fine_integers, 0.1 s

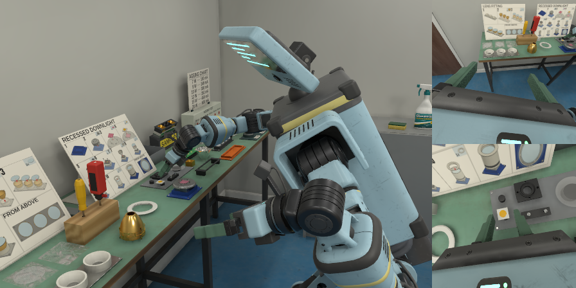R 665 -291 66, 61 -12 -78, -19 -98 0, 42. L 269 510 281, 88 -30 -38, -39 -90 -20, 110. Base. Camera 132 1167 647, 20 -94 -29, -98 -20 -3
66516,-29051,6644,28946,-2844,10060,4152,26933,51046,28143,24600,-6878,17134,11000,0,0,0

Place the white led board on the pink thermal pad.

67208,-29013,5895,28944,-2844,10061,4152,26930,51049,28137,24600,-6879,17133,11000,8,-5,0
